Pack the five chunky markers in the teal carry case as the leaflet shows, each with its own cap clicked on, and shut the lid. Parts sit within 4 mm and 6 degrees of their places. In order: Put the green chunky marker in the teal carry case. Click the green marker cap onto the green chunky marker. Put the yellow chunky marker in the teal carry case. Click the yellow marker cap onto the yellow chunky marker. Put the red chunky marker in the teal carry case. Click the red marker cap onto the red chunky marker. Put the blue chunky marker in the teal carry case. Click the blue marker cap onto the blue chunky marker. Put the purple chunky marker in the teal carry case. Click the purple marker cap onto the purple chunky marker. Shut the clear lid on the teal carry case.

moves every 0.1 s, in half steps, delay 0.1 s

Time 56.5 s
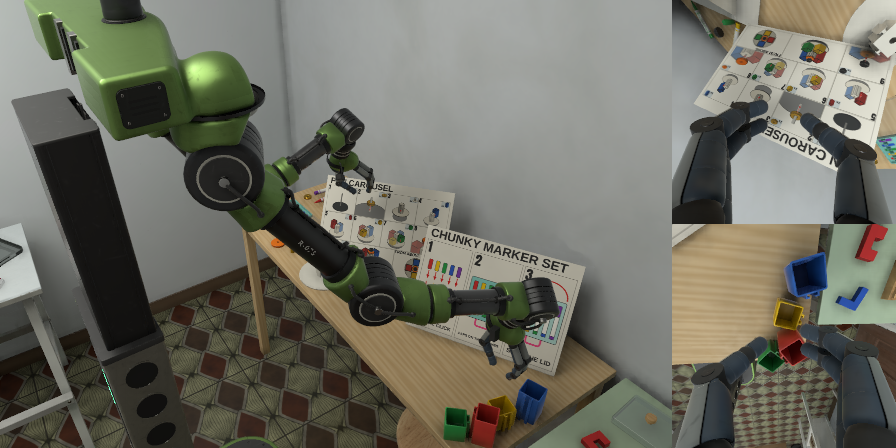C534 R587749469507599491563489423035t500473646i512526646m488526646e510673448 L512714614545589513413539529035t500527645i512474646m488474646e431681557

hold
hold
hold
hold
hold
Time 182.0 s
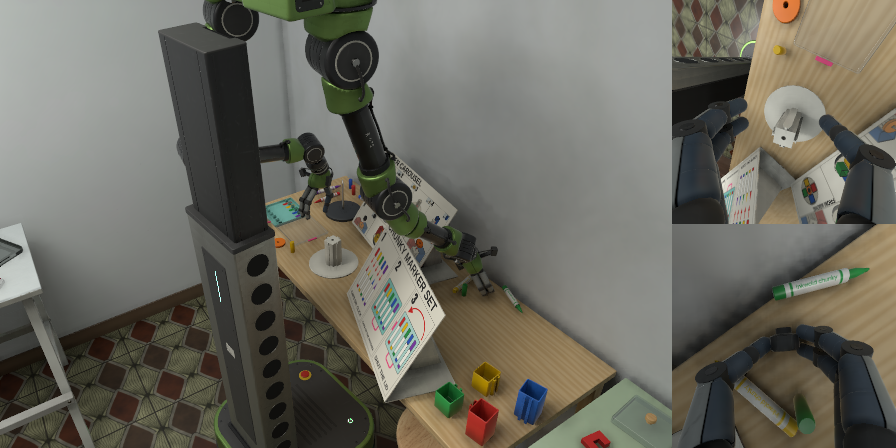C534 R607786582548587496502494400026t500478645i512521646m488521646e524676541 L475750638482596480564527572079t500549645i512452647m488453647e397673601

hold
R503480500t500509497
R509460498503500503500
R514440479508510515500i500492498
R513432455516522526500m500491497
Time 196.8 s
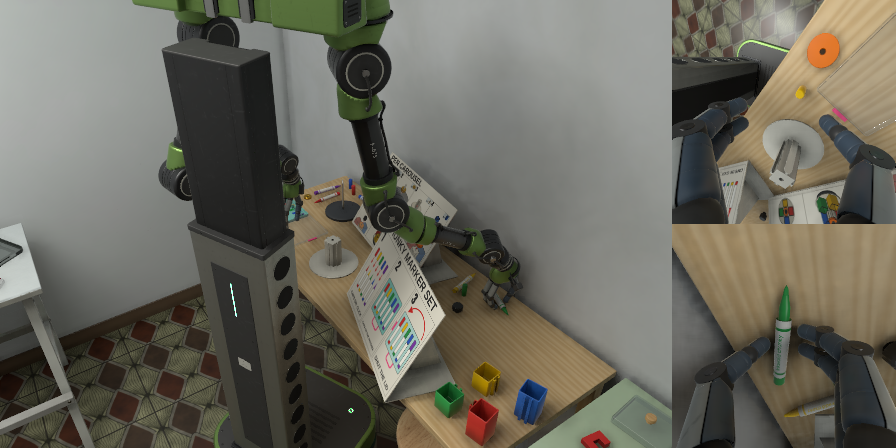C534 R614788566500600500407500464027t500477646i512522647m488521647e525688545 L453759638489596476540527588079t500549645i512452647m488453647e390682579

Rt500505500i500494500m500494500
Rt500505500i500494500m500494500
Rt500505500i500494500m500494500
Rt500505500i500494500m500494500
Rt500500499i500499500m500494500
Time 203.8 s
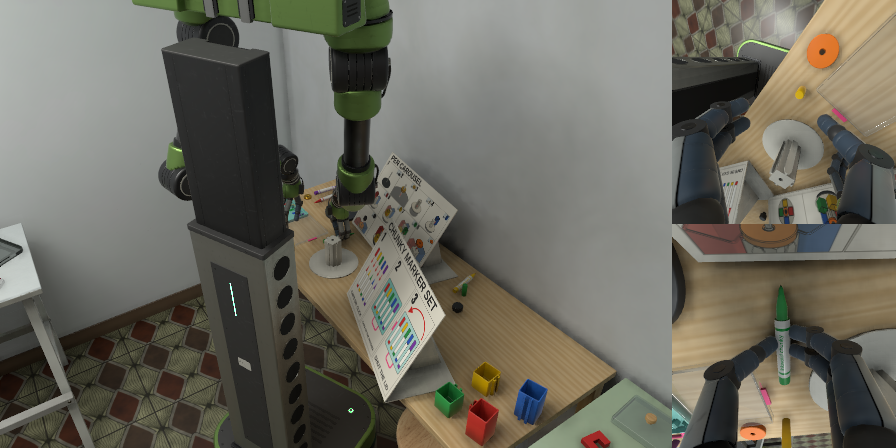C534 R494787657500600500545500411010t500485645i512513646m488512647e506686568 L453759639489596476540527588071t500544645i512456647m488457647e390682579

Rt500497500i500503500m500503500 Lt500488500i500512500m500512500
Rt500496500i500504500m500504500 Lt500488500i500512500m500512500
Rt500493500i500507500m500508500 Lt500499500i500501500m500501500
Rt500496500 Lt500491498i500507498m500507498
Lt500496500i500504500m500504500
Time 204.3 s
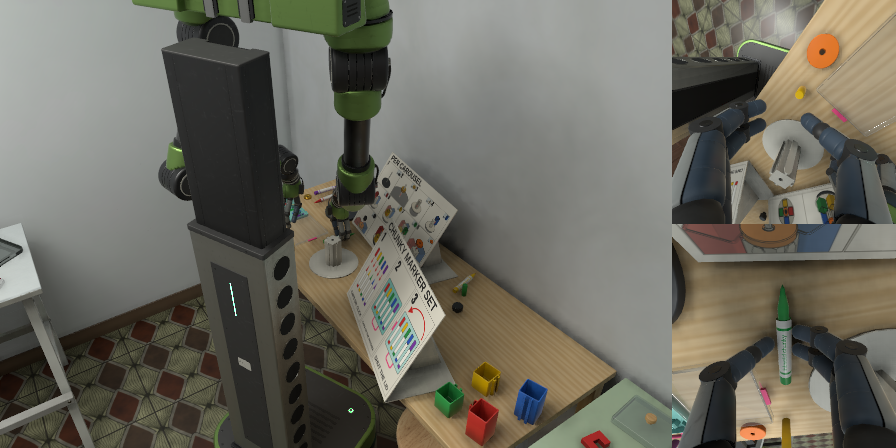C534 R494787657500600500545500411021t500480645i512518647m488517647e506686568 L453759639489596475540527588038t500527646i512473647m488473647e390682579

Li500505500m500505500
Lt500499500i500501500m500501500
Lt500487496i500509497m500509497
Rt500499500 Lt500499500i500502500m500501500
Lt500496499i500504499m500504499
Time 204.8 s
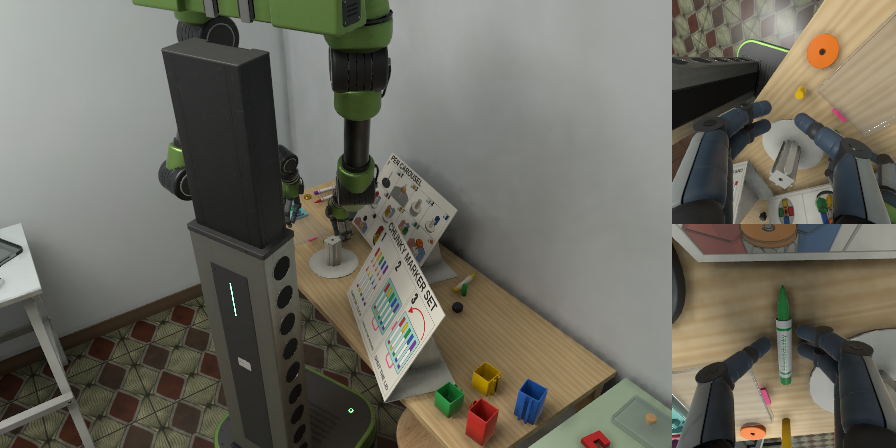C534 R494787657500600500545500411027t500477645i512522647m488522647e506686568 L453759639489596476540527588020t500517643i512480645m488480645e390682579

R501498497 Lt500506502i500497502m500497502
R501490497 Li500498501m500498501
R503480496
R509464491498496501500
R521446479497492499500
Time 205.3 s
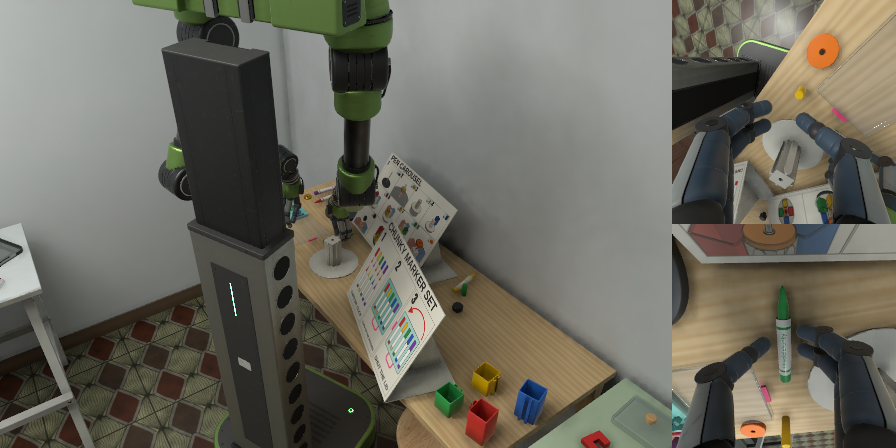C534 R494786657500600500545500411028t500477645i512522647m488522647e507686567 L453759639489596475540527588026t500522645i512479646m488479646e390682579

R547424454494486496500 Lt500501500
R571404429491478495500
R589394407490474493500
R598390394489470494500
R600388389489472494500
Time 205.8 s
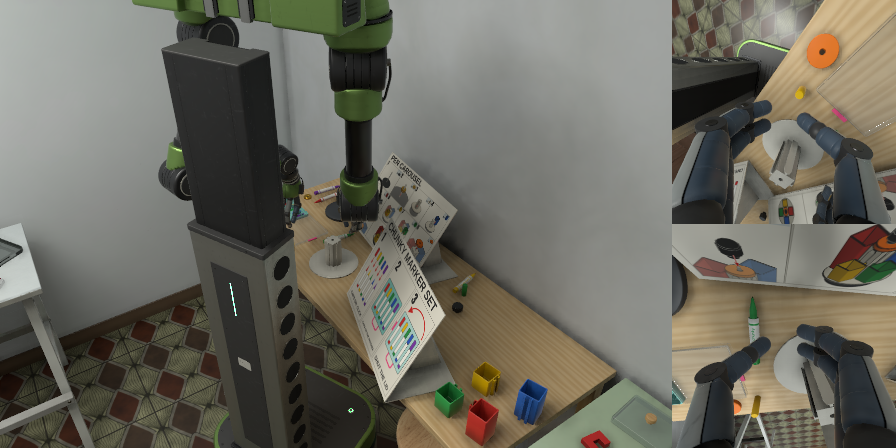C534 R505770646503600496555495417028t500477645i512522647m488522647e509689553 L453759639489596475540527588028t500523645i512479646m488479646e390682579

R602388388489472494500 L504500500500498500500
R600388389490478493500 L522506509499486503500
R602390388490482493500 L547516520499472507500
R604394387490488493500 L576526535502454510500
R609398389490492493500 L600534544505440511500
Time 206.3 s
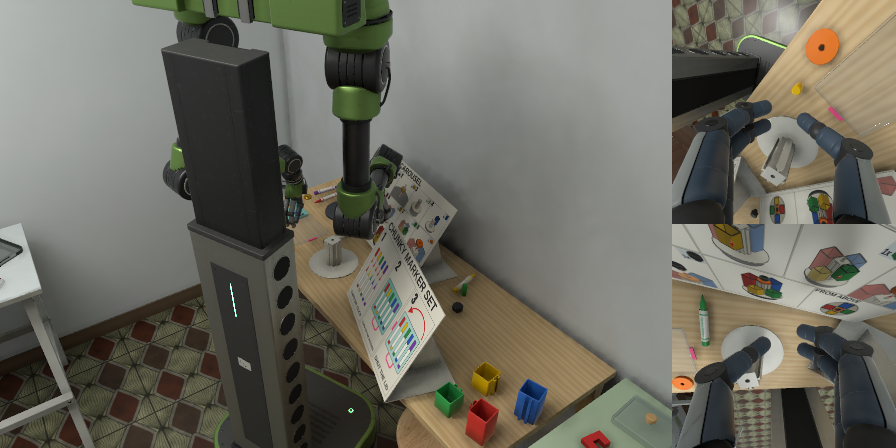C534 R525749625507599492567489427028t500477645i512522647m488522647e506689536 L457760640490596474532528591028t500523645i512478646m488479646e392684582

R615406388491498495500 L614538550513432509500
R622414388493502494500 L619538552519428509500
R626428381497508495500 L619538550529430504500
R626442377499514494500 L612536547534434502500
R626466368501520493500 L601532541537442498500
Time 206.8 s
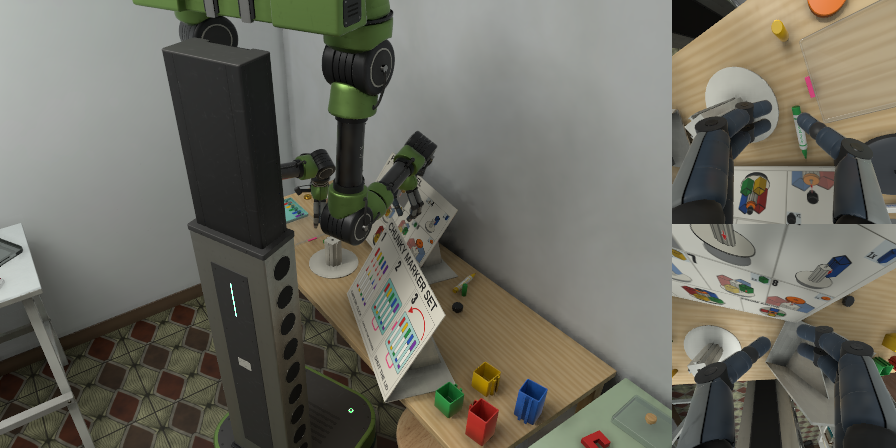C534 R548732603510599489567485427028t500477645i512522647m488522647e500689532 L479768650495598480487519597028t500523645i512478646m488478646e410689600

R621490363502522495500 L584528533535452495500
R615522360503524496500 L562532524528466494500
R606550364504522498500 L538538515520480495500
R597588382505512502500 L519530509510490498500
R587618408505500506500 L508518503
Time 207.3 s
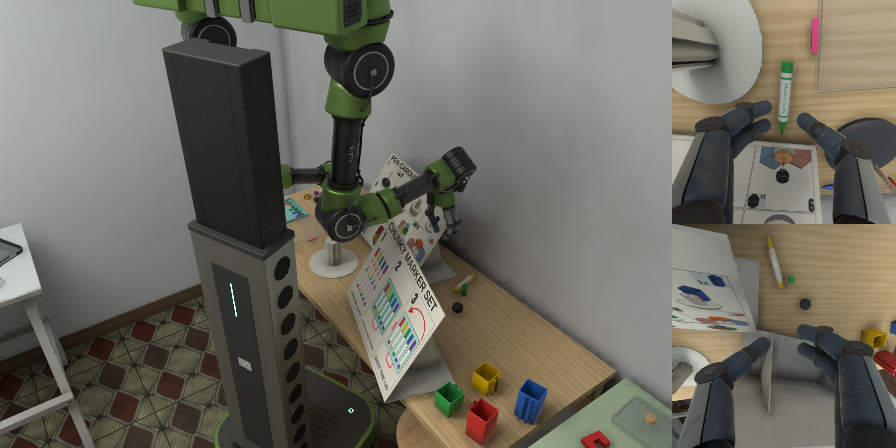C534 R571733578510599490555486418028t500477645i512522647m488522647e496689536 L493775656500600499462501592028t500523645i512478646m488478646e425689607

R581640455507486510500
R574648498509474514500
R566638533510470513500
R554622550510472511500
R535600546508480507500
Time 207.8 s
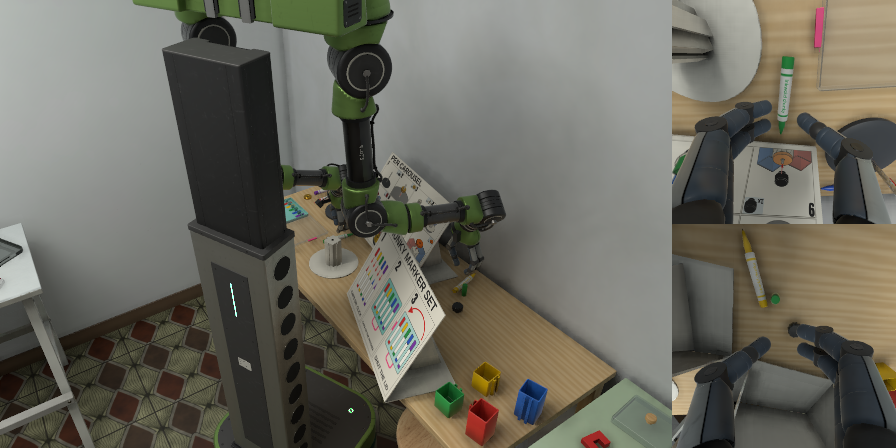C534 R586759573502600496565496424028t500477645i512522647m488522647e511689543 L494776656500600500461500592028t500523645i512478646m488478646e427689608

R519580535506486504500
R507552519
R500528509
hold
R498502501
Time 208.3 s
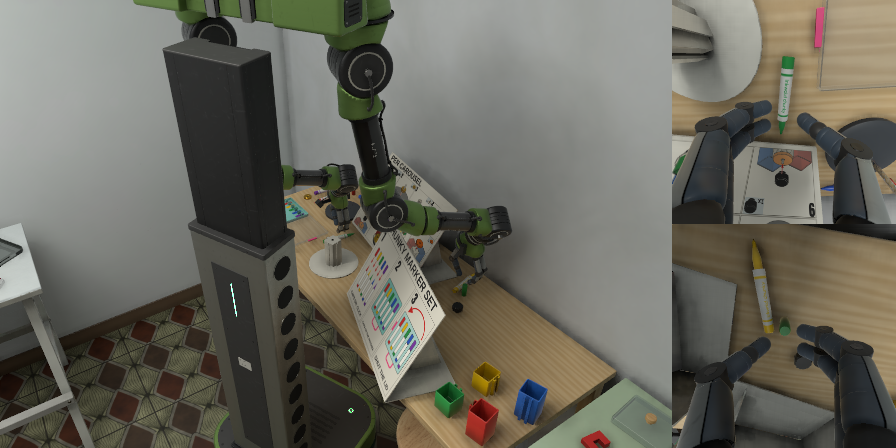C534 R590772578500600500571500430028t500477645i512522647m488522647e523688546 L494776656500600500461500592028t500523645i512478646m488478646e427689608

hold
hold
R498516501 L497520499
R497532499 L496540497502498499500
R497544499 L496554497
R499546498 L499556498
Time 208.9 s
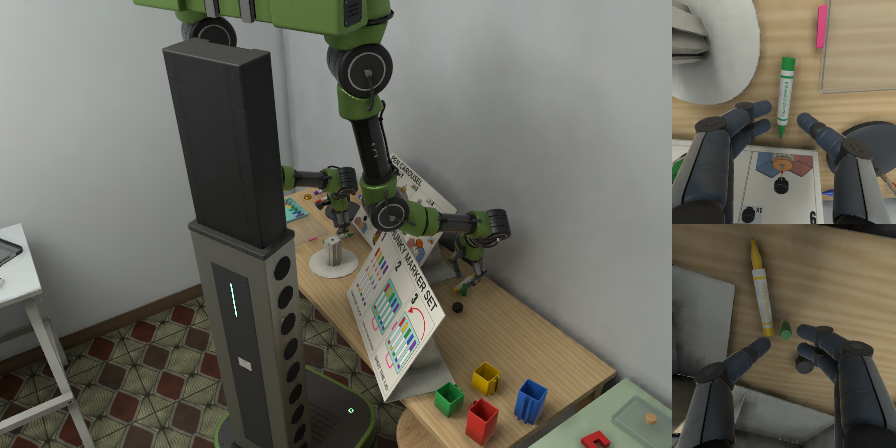C534 R590776579500600500571500430028t500477645i512522647m488522647e524688546 L494780656500600500460500592028t500523645i512478646m488478646e428689608

R500538500502500499500 L497546499
R497530499 L497534499
L497520499
L497510499
hold
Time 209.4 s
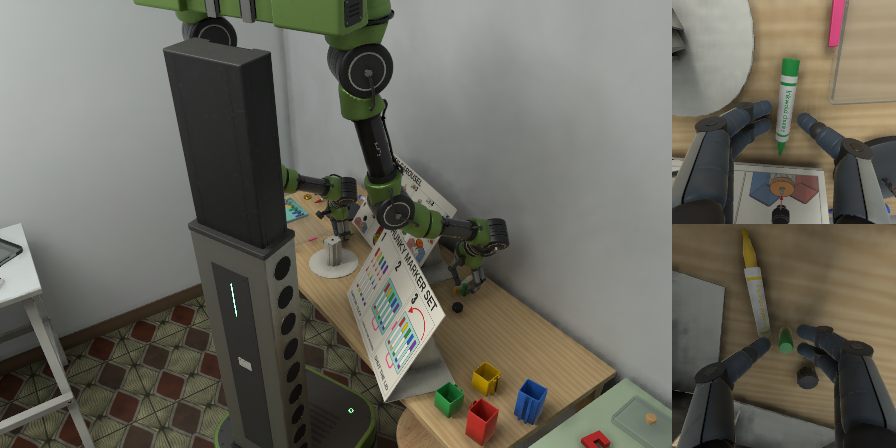C534 R590782579500600500571500430028t500477645i512522647m488522647e527687547 L493788656500600501460500592028t500523645i512478646m488478646e432688610

hold
hold
Rt500504500i500496500m500496500 Lt500496500i500504500m500504500
Ri500495500m500495500
Rt500504500i500495500m500495500 Lt500495500i500504500m500505500
Rt500504500i500495500m500495500 Lt500495500i500504500m500505500
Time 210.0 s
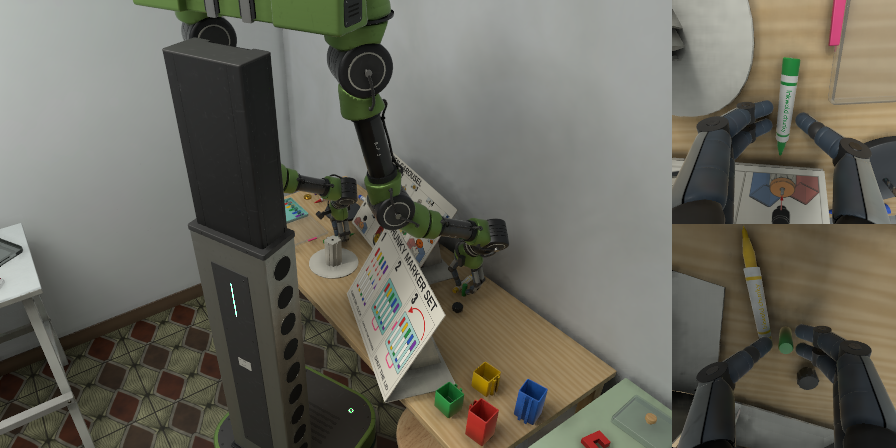C534 R590782579500600501571500430023t500479645i512520647m488519647e528687547 L494788656500600501460500592023t500521645i512481646m488481646e432688610

Rt500504500i500495500m500495500 Lt500495500i500504500m500505500
Rt500504500i500495500m500495500 Lt500495500i500504500m500505500
Rt500504500i500495500m500495500 Lt500495500i500505500m500505500
Rt500504500i500495500m500495500 Lt500501500i500505500m500500499
Rt500505500i500495500m500494500 Lt500497499i500502499m500502499
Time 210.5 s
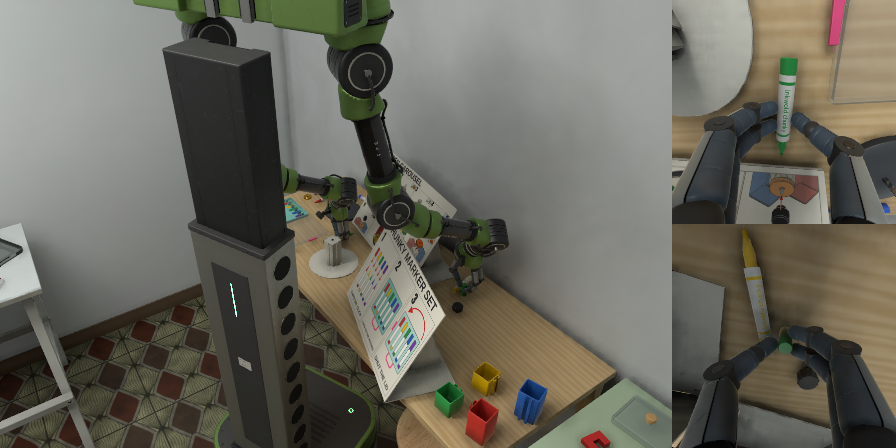C534 R590782579500600501571500430011t500484645i512513647m488513647e528687547 L494788656500600501460499592013t500516646i512485647m488486647e432688610

Rt500499500i500495500m500499500 Lt500492497i500505498m500506498
Rt500503499i500498499m500497499 Lt500487495i500507497m500510497
Rt500508496i500495497m500493496 Lt500486494i500508496m500510496
Rt500513494i500493496m500491495 Li500509496m500510496
Rt500510496i500494497m500493497
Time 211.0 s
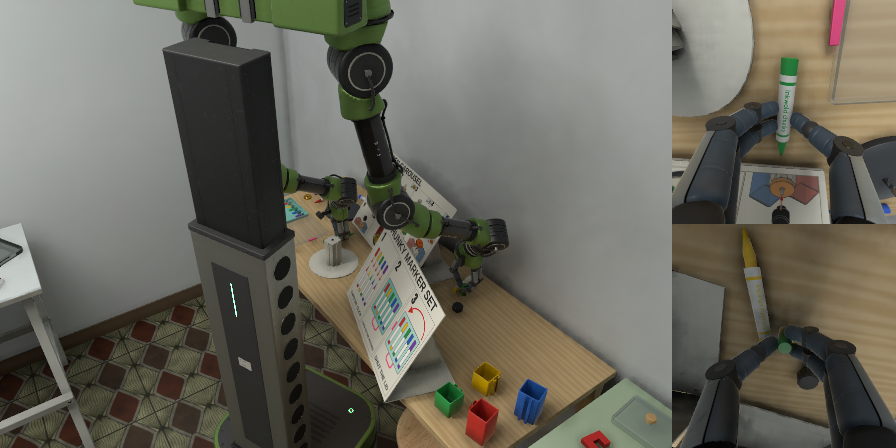C534 R590782579500600501571500430006t500486645i512509647m488510647e528687547 L494788656500600501460499592010t500514645i512487646m488487646e432688610

Rt500508497 Lt500488495
hold
Rm500492497
hold
hold
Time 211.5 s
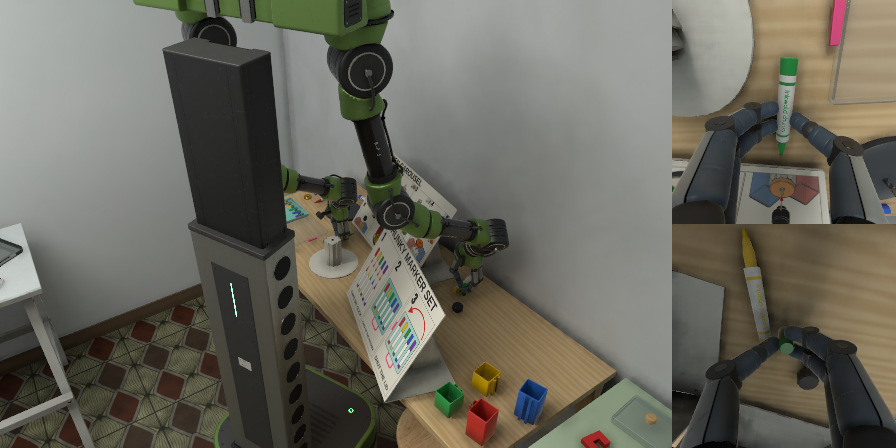C534 R590782579500600501571500430005t500488644i512509646m488510647e528687547 L494788656500600501460500592010t500514645i512486646m488487646e432688610

R498466492500504500500 L497472499
R498430481501510502500 L494442496498500496500
R486388460501528506500t500508497 L478416482498500481500
R466362441502542508500t500509496i500493497m500491496 L455408461498500463500
R437346441503550507500t500510496i500492497m500490496 L432406439498500444500
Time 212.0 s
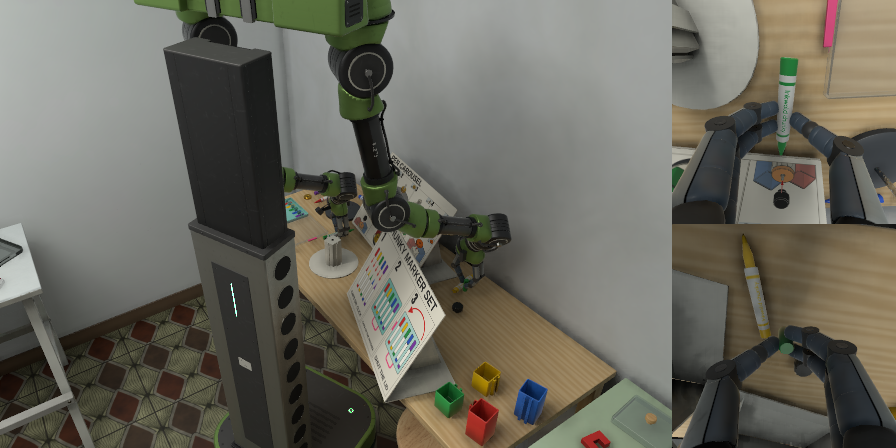C534 R590775577499600501568501426005t500488644i512509646m488510647e523688545 L493782656502600500460501592010t500514645i512486646m488487646e427689608

R413340457505550506500t500511496 L416404425495500429500
R395346498503538507500m500490496 L407404415496500420500
R389358541502522510500i500491496 L409404415494500417500
R386380582502504514500 L419412421495500423500
R384400610500492520500 L435422431495500432500
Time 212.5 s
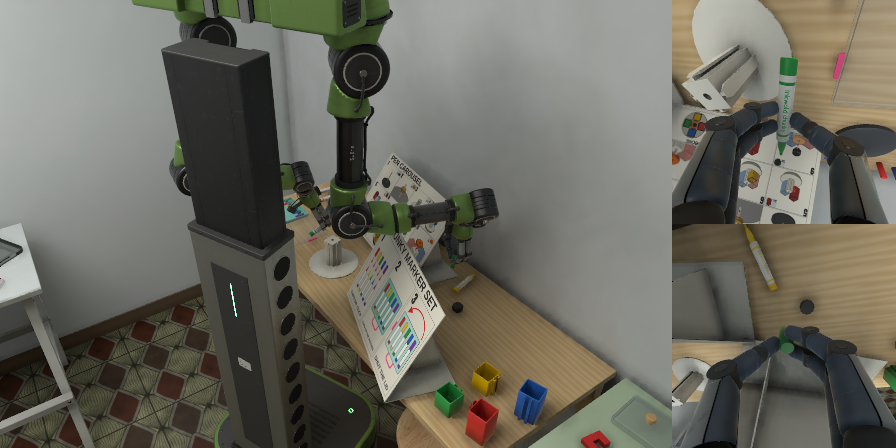C534 R575745571496600504544506410004t500488644i512509646m488510646e500689541 L479764642544590497465520591010t500514645i512487646m488487646e389684589

R380424625499482522500 L461434454498498448500
R375442634498476525500 L484444476499498465500
R370460636496472529500 L500462491
R363476637492470530500 L503478496499500489500
R360492639486468535500
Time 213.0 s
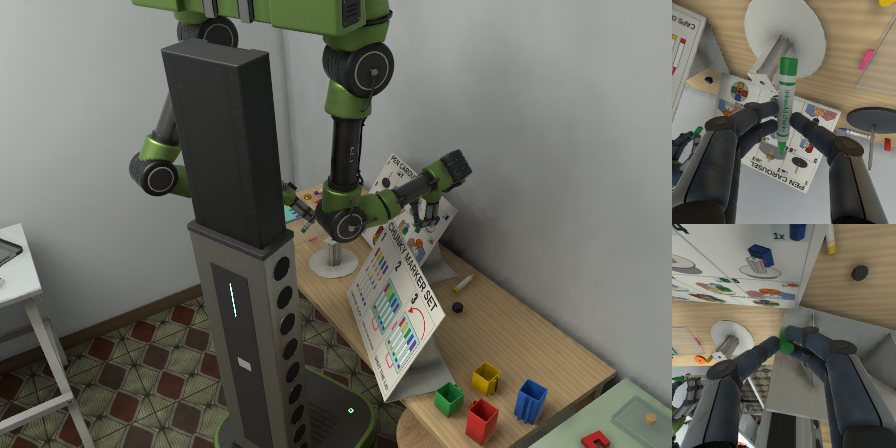C534 R552730594482598501552510415003t500488644i512509646m488510646e497689536 L472751634571571496473532591010t500514645i512487646m488487646e374673571

R357506638478466539500 L500498500
R357514638469468541500
R357518638462474542500 L500500500
R356516636460482541500
R356512632457490540500
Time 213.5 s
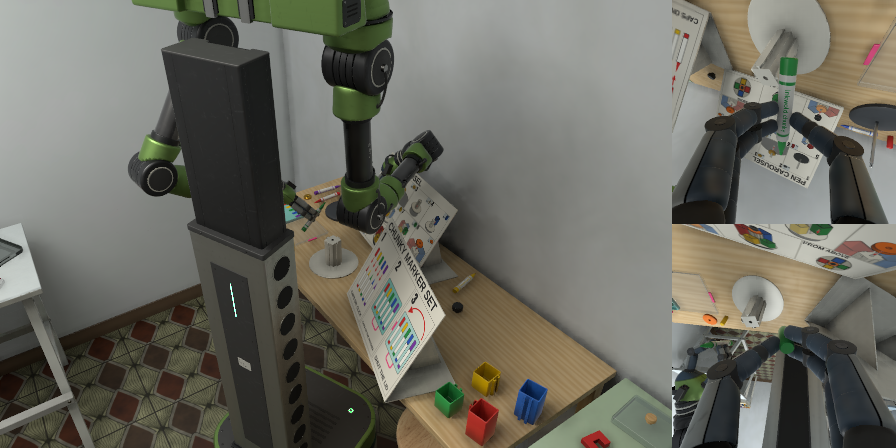C534 R525731621461590480566512426003t500488644i512509646m488509646e511689547 L472750633572569496474533591010t500514645i512487646m488487646e375673570

R361508618459500535500
R370506601461506529500
R388510572468508522500
R409512547476508516500
R439510524485506511500
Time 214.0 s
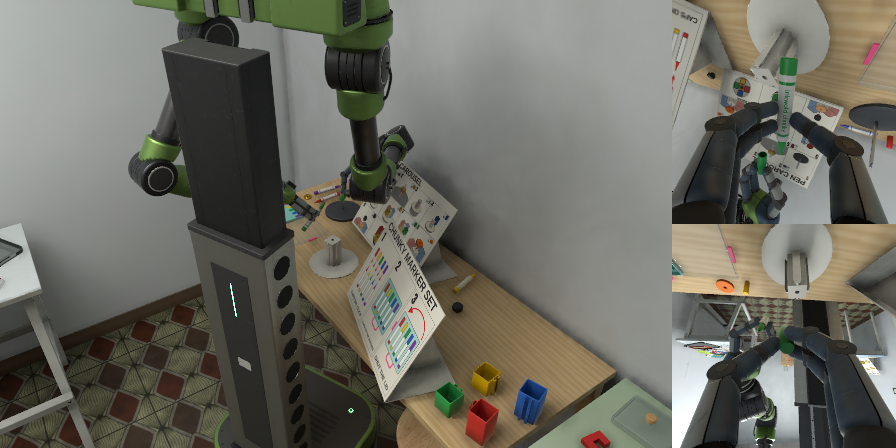C534 R501732641445572458566507425003t500488644i512509646m488509646e517684571 L472750634572569496474533591010t500514645i512487646m488487646e375673570

hold
hold
hold
hold
R499500498
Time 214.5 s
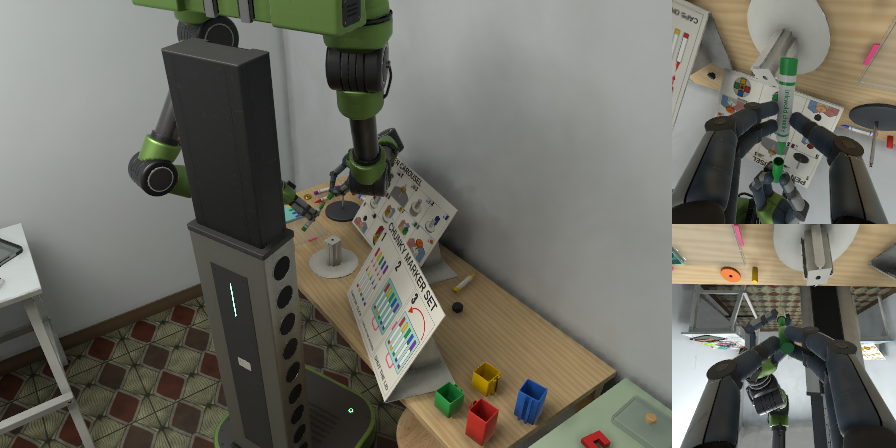C534 R491734646439564454563504423003t500488644i512509646m488509646e516683575 L472750634573569496474533591010t500514645i512487646m488487646e375673570

hold
hold
R501500497
L502500495
R501500497
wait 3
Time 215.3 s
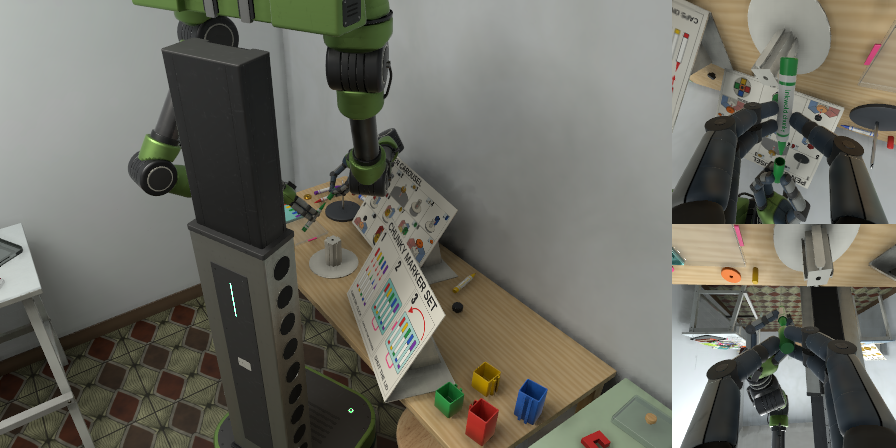C534 R491734646439564454563504423003t500488644i512509646m488509646e516683575 L473750633573569496474533591010t500514645i512487646m488487646e374673570

L510490507503502501500t500486494i500512495m500513495
L519480513504504500500t500477488i500519491m500520491
L529472520t500474486i500522490m500523489
L532470520
L530470517
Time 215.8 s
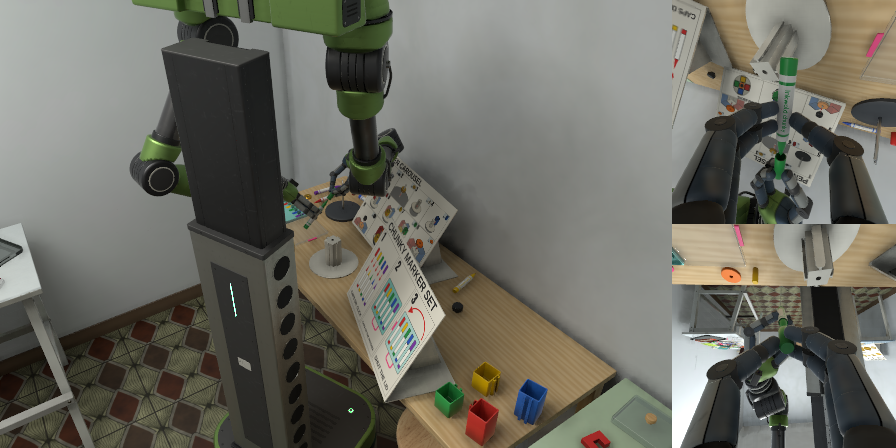C534 R491734646439564454563504423003t500488644i512509646m488509646e516683575 L475748635572569496475532591009t500513644i512487646m488487646e375674572

L526472514
L521476512
L515482508
L511486506
hold
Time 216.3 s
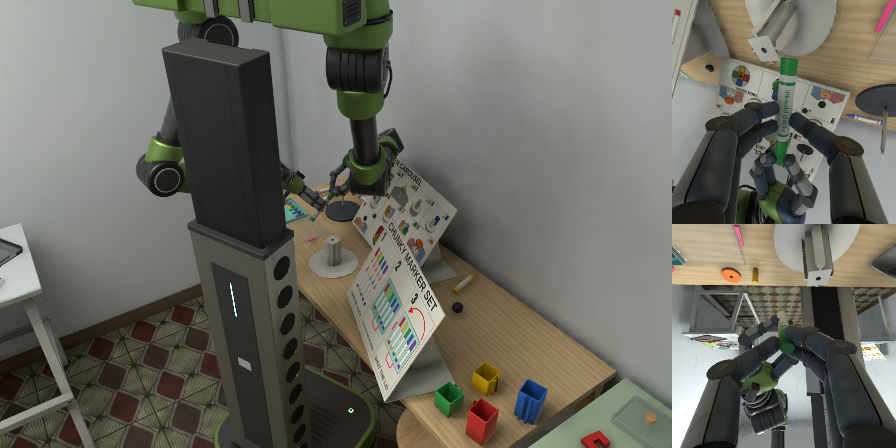C534 R491734646439565454563504423003t500488644i512509646m488509646e516683575 L480743638572569496475532592009t500513644i512487646m488488646e378676574

L508492503
L505494502
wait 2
Rt500507497i500493497m500492497 Lt500476488i500520491m500521490
R497502495t500502499i500498499m500497499 Lt500479490i500518492m500519491
R498500496t500499500i500501500m500501500 Lt500482492i500516493m500517493
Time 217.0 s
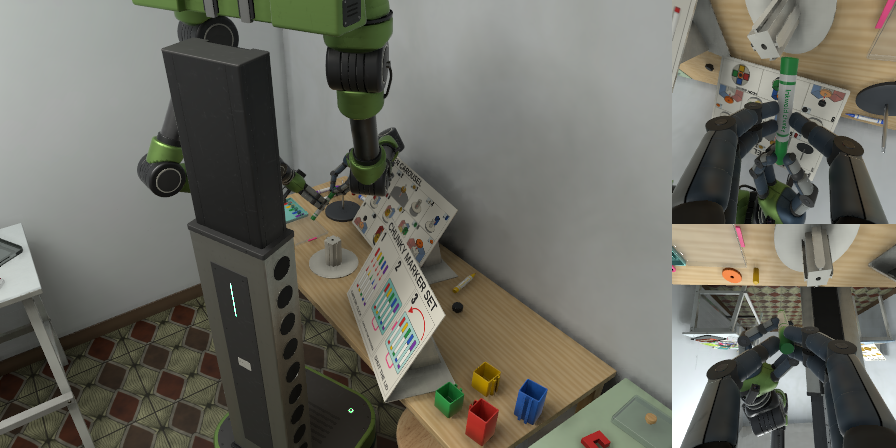C534 R492734646439565454563504423003t500488644i512508646m488509646e516683576 L480742639572569495475532592009t500513644i512487646m488488646e378676574

R502498499t500498500i500502500m500502500 L501498497t500483493i500515494m500516493
R508490503t500497500i500503500m500504500 L495504494t500484494i500514495m500515494
R519484502502500499500t500496500i500504500m500505500 L485518492501500502500t500485494i500513495m500514494
R548484480506502495500t500491500i500513500m500513500 L476544509504498509500t500485494i500512495m500513495
R579488452513504490500m500511500 L471568538507496519500
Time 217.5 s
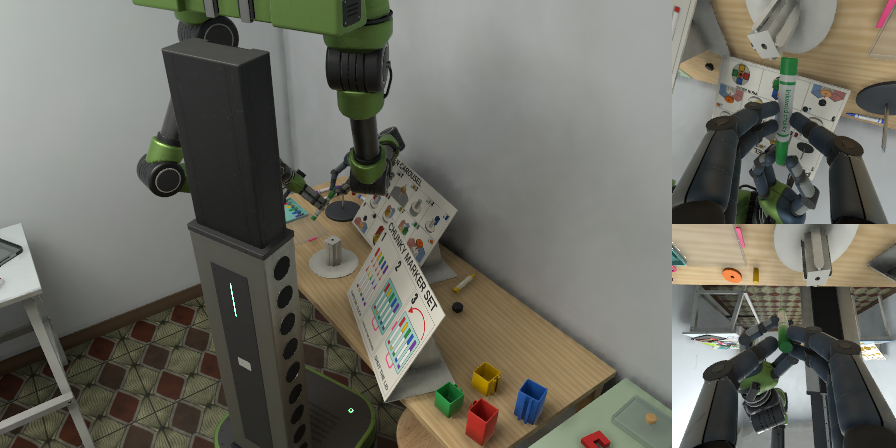C534 R493733647439565454563504423011t500484645i512512646m488513646e517683576 L480743639572569496475532592010t500514645i512487646m488488646e378676574

R606496419518506483500t500495501i500508501m500507501 L469588579510494531500t500486494m500512495
R622498397524508476500 L464598612511490541500i500511495
R630498382526510470500 L456598638509488551500
R630496373527512468500 L444592650508488554500
R629492371528512465500 L430580657504488556500
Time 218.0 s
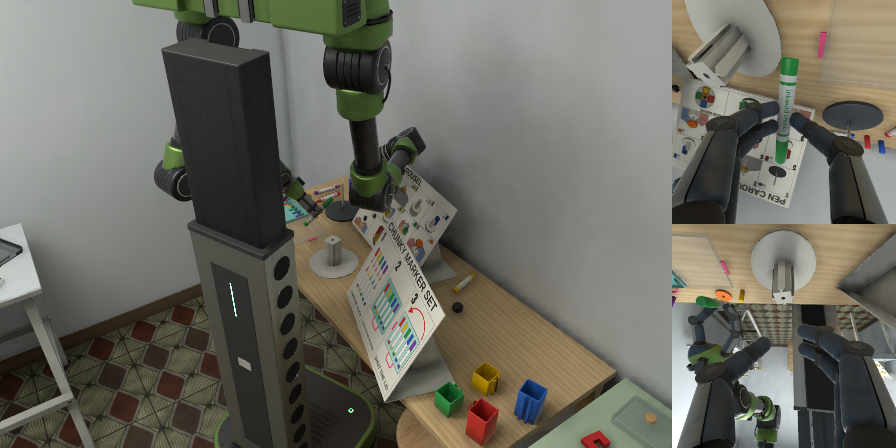C534 R512732633446576465560507421029t500477646i512523647m488523647e517687560 L473760653558582502467521592010t500514645i512487646m488488646e391682577

R628490372527514463500 L415570657500488557500
R628490373524514462500 L400556655496488557500
R628494373522516463500 L391542649493488556500
R627500370520518462500 L388528634492488553500
R621508363519518460500 L392516615491488546500
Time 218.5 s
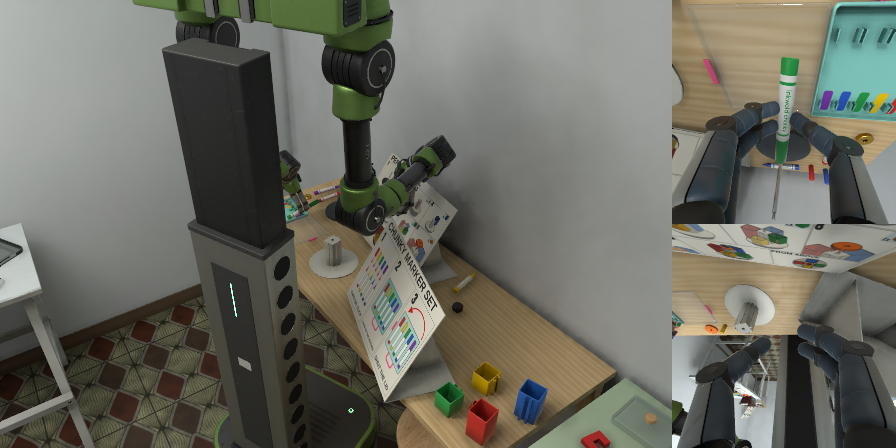C534 R538731609463592486554509416029t500477646i512523647m488523647e508690542 L457774684525597505455507589010t500514645i512487646m488488646e411689595

R615518360517518461500 L412516585491492537500
R610528358513518463500 L434520557494494525500
R607544361511516466500 L460518532496496515500
R610558371509514472500
R615578388508508479500
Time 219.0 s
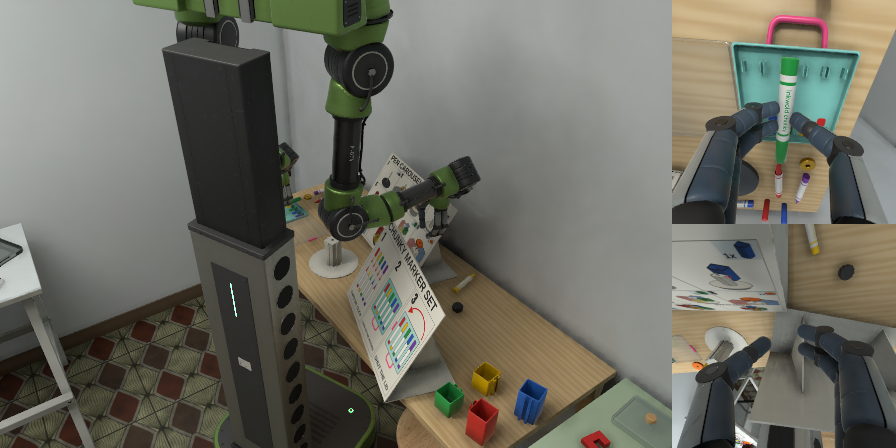C534 R562734584485599501544508411029t500477646i512523647m488523647e497689538 L441778700502600500449501586010t500514645i512487646m488488646e419689611

R623592409507502488500
R628606442506494495500 L502500499501500502500
R627614478504484500500 L501500497
R604614529499470498500
R571610571496460495500
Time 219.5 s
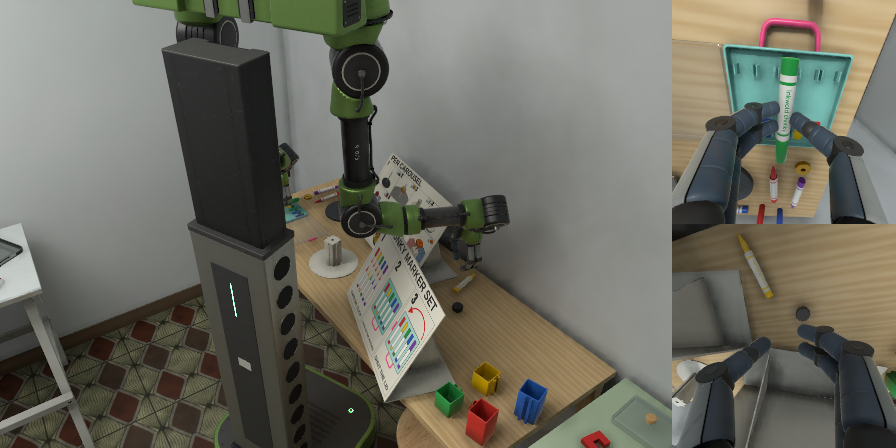C534 R585752568493599507544509411029t500477646i512523647m488523647e511689542 L440779701500600500449500586010t500514645i512487646m488488646e420689612

R530600596492456488500
R501586601493458486500
R484572587493466486500
R480558565497474488500
R485540538 L497498499
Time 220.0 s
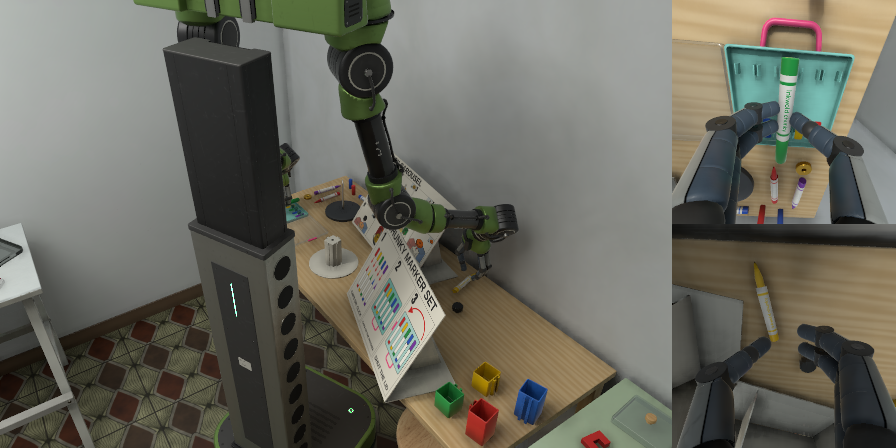C534 R593772584497600501566503425029t500477646i512523647m488523647e528687548 L440779701500600500449500586010t500514645i512487646m488488646e420689612

R491522519500492496500
hold
hold
hold
hold
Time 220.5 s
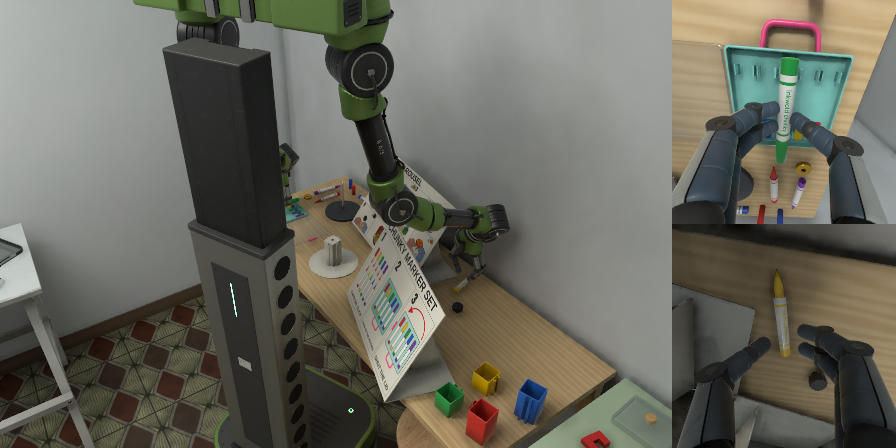C534 R592777589500600500572500430029t500477646i512523647m488523647e530687550 L440779701500600500449500586010t500514645i512487646m488488646e420689612

hold
hold
L498500501
R498498501
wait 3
R499498498
hold
R499500498 L499500498
R496516497 L496512497
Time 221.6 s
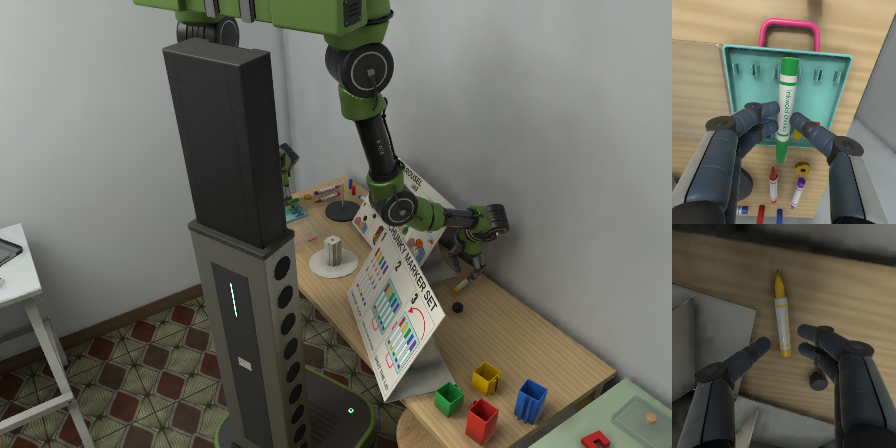C534 R591777589500600500572500430029t500477646i512523647m488523647e529687550 L440779701500600500449500586010t500514645i512487646m488488646e420689612

R496536495 L496524495500498500500
R496550495 L496534495
R496552495 L496536497
R496544497 L497530499
R499532498 L497522499
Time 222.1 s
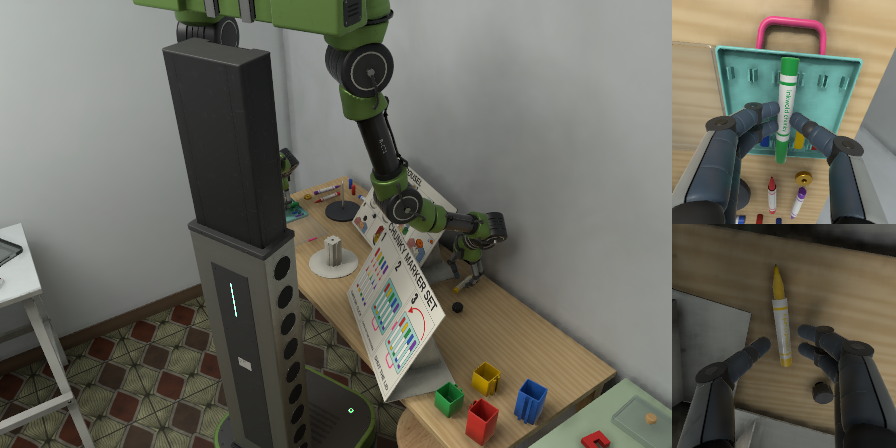C534 R591785588500600500572500430029t500477646i512523647m488523647e532686551 L439784701500600500448500585010t500514645i512488646m488488646e420689614

L499512498
R497508499 L499506498
hold
Rm500500499
hold
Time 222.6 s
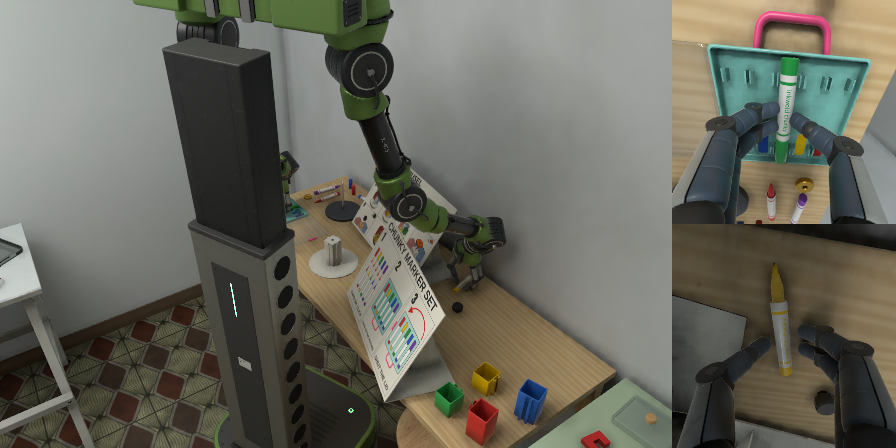C534 R591788588500600500572500430029t500477646i512523647m488523647e535685552 L439787701500600500448500585009t500514645i512488646m488488646e421689615

hold
R499500498t500504500i500495500m500496500 L497498499t500490496i500507497m500509497
Rt500505500 L497496499t500496499i500503499m500503499
Rt500505500i500494500m500496500 Lt500501500i500499500m500499500
Rt500505500i500494500m500496500 L499496498t500502500i500498500m500498500
Rt500505500i500494500m500496500 L499496498t500503500i500497500m500497500
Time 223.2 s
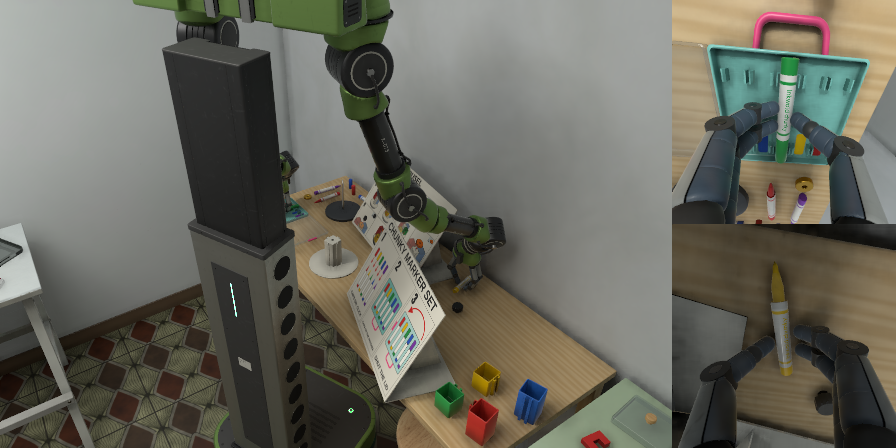C534 R591788588500600500572500430020t500481646i512518647m488519646e535685551 L439786701500600500448500585012t500516645i512486646m488487646e421689615

Rt500505500i500494500m500496500 L499490498m500497500
Rt500505500i500494500m500496500 L499470498t500502500i500498500m500497500
Rt500500499i500499499m500495500 L501450488500498500500i500498500m500497500
Rt500504499i500497499m500499500 L510442451500488500500t500501500
Rt500509496i500493497m500496498 L521446404500476500500
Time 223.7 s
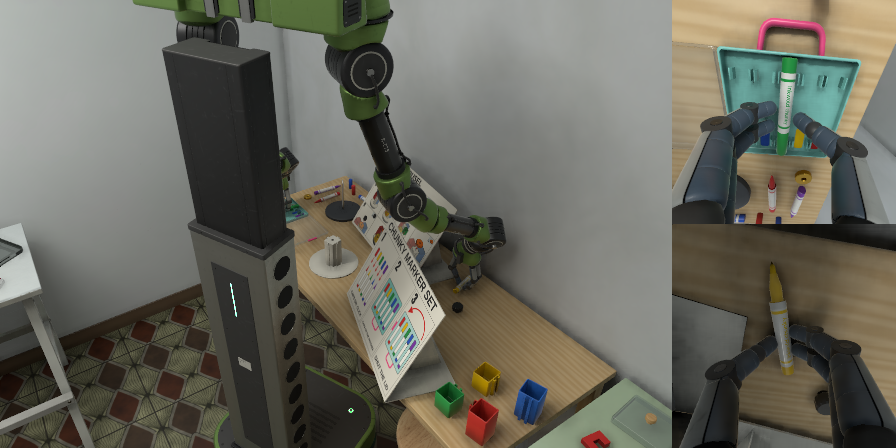C534 R591788588500600500572500430013t500484646i512514647m488514647e535685551 L439782700500600500448500585019t500519645i512483646m488483646e420689613

Rt500513495i500490496m500493497 L530458362500466500500i500499500
Rt500514494i500488495m500491496 L533466341500460500500i500499501
L535472334500456500500
Rt500512495i500489496 L535474331500456500500
L535476334497456499500
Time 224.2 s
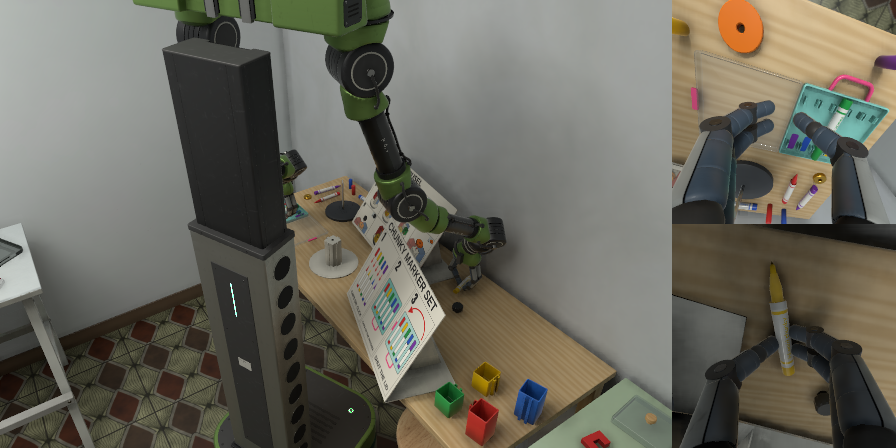C534 R591788588500600500572500430010t500486645i512513646m488514646e535685552 L445774674500600501429499571020t500519645i512482647m488482646e412689596

L534476336497458499500
L529478350497462499500
L527484368497466499500
L518500401497474499500
L511518435497482499500
